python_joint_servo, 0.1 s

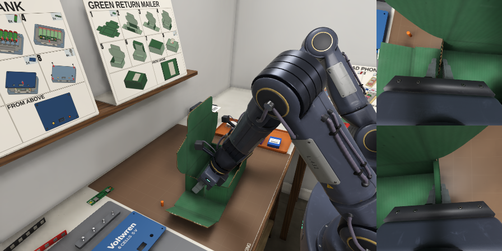R joints -13 39 1 114 -94 23 92, 516 -107 23, 51 4 -86, 8 -100 0, 9. L joints -8 36 10 118 -96 33 101, 502 120 38, 53 4 -85, 7 -100 0, 15. Torso joints 450. Base. Camera 192 696 593, 46 -77 -45, -86 -52 0
right.servo_j([-0.222, 0.681, 0.026, 1.996, -1.634, 0.393, 1.604])
right.gripper.move(0.009)
left.servo_j([-0.138, 0.635, 0.176, 2.057, -1.674, 0.576, 1.764])
left.gripper.move(0.015)
torso.move(0.450)
base.move(0.000, 0.000, 0.000)

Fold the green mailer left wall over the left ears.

right.servo_j([-0.220, 0.705, 0.014, 2.000, -1.766, 0.392, 1.735])
right.gripper.move(0.008)
left.servo_j([-0.120, 0.599, 0.214, 2.039, -1.525, 0.597, 1.617])
left.gripper.move(0.048)
torso.move(0.449)
